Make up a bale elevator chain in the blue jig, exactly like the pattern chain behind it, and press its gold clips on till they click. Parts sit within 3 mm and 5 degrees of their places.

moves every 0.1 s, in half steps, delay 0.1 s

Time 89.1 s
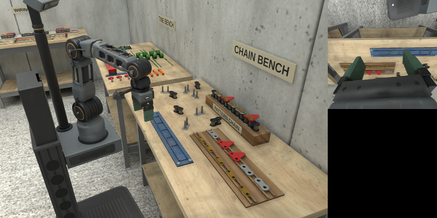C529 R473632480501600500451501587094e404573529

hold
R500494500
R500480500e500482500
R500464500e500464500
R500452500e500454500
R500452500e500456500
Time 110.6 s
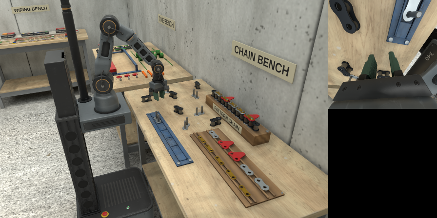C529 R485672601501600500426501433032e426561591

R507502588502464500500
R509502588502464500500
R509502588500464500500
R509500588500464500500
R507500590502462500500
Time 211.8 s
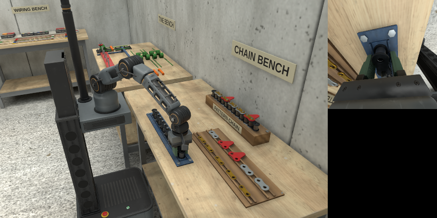C529 R510687486500600501406500467039e456600539

R500466500
R498448500
R498434500
R500432500
R500432500
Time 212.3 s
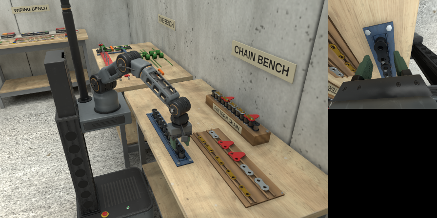C529 R510675486500600501406501467053e454595541

R500434500498500500500
R500442500
R502454500
R500472500500500500500
R500488500
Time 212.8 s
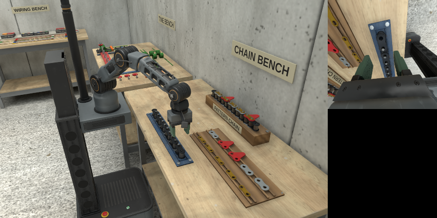C529 R510660486500600500406500467053e452590544

hold
hold
hold
B499500502
B498500506
B496500512
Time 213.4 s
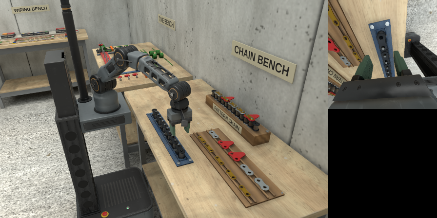C529 R510659486500600500406500467053e451589544

B494500517
B492500523
R500498502 B491500527
B489500532
B487500537
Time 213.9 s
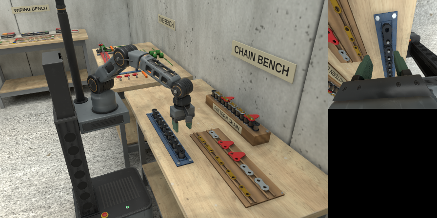C529 R513659493500600500408500461053e451589547

R500500500 B485499542
B484499546
B482499549
B481499553
R500500500 B479499558
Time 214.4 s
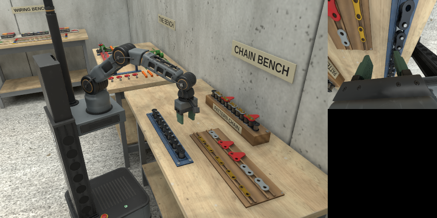C529 R519659513500600500417500445053e448589554

B478499563
R500500502 B476499566
B475498568
B474498572
B474498574
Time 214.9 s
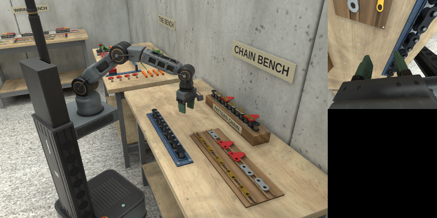C529 R521659540501600500433500426053e443589562

B473498576
B471498580
B471498581
B470497584
B470497584
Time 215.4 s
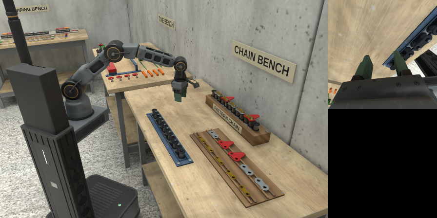C529 R514659573501600500457500410053e433589570

B470497583
R500500500 B469497583
B469497585
B469497586
B469497587
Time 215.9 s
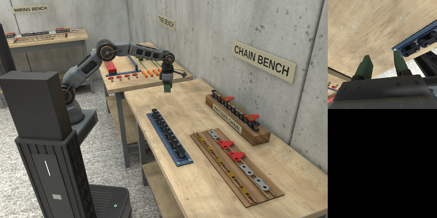C529 R497659604501600500488500401053e420589576

B469497585
B469497584
B470497584
B470497584
B471497581
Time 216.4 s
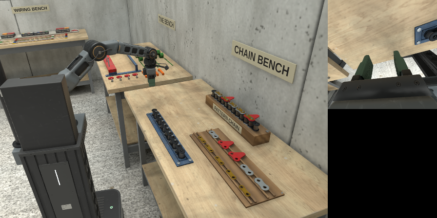C529 R469659628500600500521500402053e406589577

B471497579
B473497576
B474497573
B474497571
B475497568
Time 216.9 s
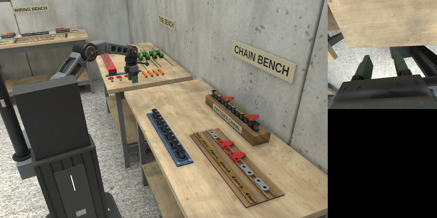C529 R439659642500600500549500413053e393589574

B477497563
R502500500 B478498560
B479498557
B481498552
B482498549
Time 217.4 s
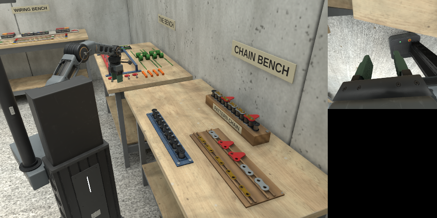C529 R413659646500600501568500427053e384589569

B483498545
B485498539
B487498536
R500500500 B489498530
B490498527
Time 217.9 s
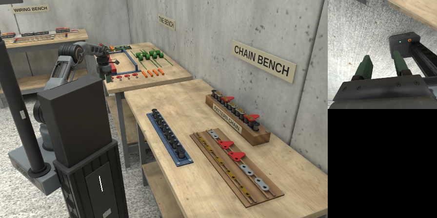C529 R395659645500600501579500439053e379589564

B492499522
R502500501 B494499517
R502500501 B496499513
B497499510
hold
